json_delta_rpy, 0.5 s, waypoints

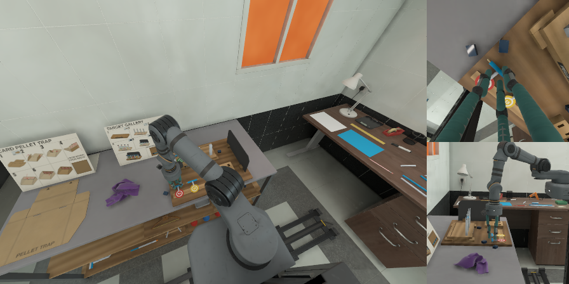R 505 217 47, 0 0 -100, 100 1 0, 30. Base. Camera 15 142 920, 64 -23 -73, -34 -94 0

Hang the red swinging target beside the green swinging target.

{"arm": {"position": {"x": 0.9, "y": -0.7, "z": -15.9}, "rotation": {"roll": 0.1, "pitch": -0.1, "yaw": 0.0}}}
